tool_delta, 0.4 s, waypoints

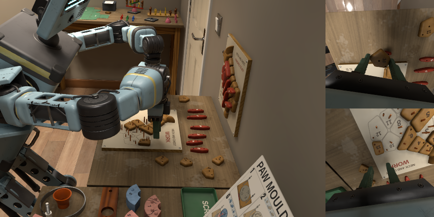R 16 620 987, 6 100 0, 10 0 99, 36. L -15 618 1312, 0 100 0, 97 0 -23, 54. Camera 695, 3 47 88, 100 -6 0

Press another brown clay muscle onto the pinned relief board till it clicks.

R344477516502477514500 L350526502500500492490
